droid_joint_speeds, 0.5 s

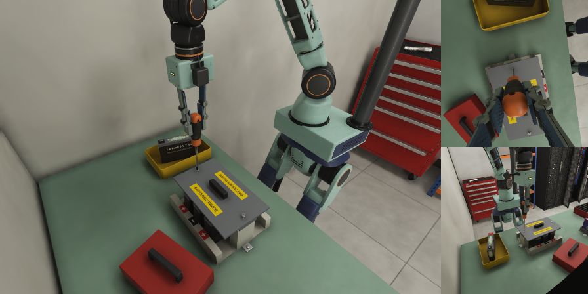R joints 50 26 63 95 -24 74 -77, 495 -23 285, -1 -1 -100, -100 -8 1, 31. Torso joints 402. Base. Camera 747 485 636, -44 -66 -61, -83 55 0

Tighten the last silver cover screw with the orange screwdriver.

[0.05, 0.01, 0.17, -0.07, -0.04, 0.13, -0.33, 1.00, 0.002, 0.000, 0.000, 0.000]
